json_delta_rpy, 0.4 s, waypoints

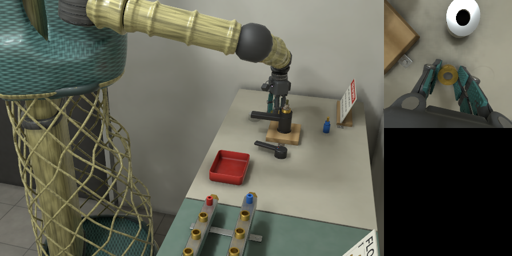R 786 12 19, 0 0 -100, -14 99 0, 39. Base. Camera 202 -1614 842, 12 87 -47, 99 -14 0

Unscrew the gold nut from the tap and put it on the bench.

{"arm": {"position": {"x": -0.8, "y": -0.1, "z": -0.3}, "grip": 0.54}}
